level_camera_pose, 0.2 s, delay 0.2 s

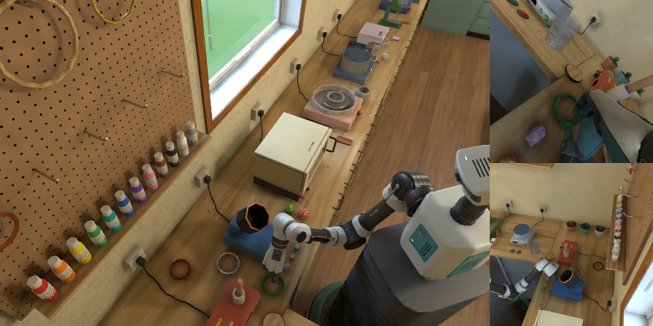R 119 1273 546, -8 100 2, -27 0 -96, 17, tips 17 25 107, 17 69 108, 6 43 75, -10 40 66, -21 39 60. Camera 1303, 0 75 66, 100 0 0
R530818387492600502473500404017t500500500i500500500m500500500r500500500l500500500

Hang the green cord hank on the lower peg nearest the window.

R530821387491600502473500404017l501500501
